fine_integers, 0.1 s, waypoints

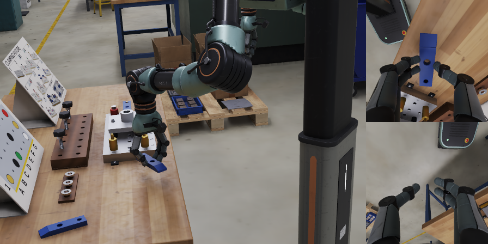R 370 -369 164, 0 0 -100, -8 100 0, 28, tips 0 -23 145, 12 22 146, -12 22 146. L 264 367 41, -1 0 -100, 29 96 0, 24, tips 0 21 145, 12 -21 146, -12 -21 146. Base. Camera -669 1374 692, 58 -73 -37, -80 -60 -6
37039,-36919,16375,1206,-31358,-34,2843,0,-2311,14514,1151,2235,14650,-1152,2249,14640,26375,36709,4122,-4657,-31012,65,2405,0,2062,14459,1151,-2053,14614,-1152,-2054,14612,0,0,0

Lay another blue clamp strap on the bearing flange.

37036,-36971,16342,1299,-31355,49,2838,0,-2321,14512,1152,2243,14644,-1151,2258,14635,27837,35260,5263,-1149,-31332,84,974,0,-204,13472,1152,-263,13993,-1151,-258,13984,12,-111,-4
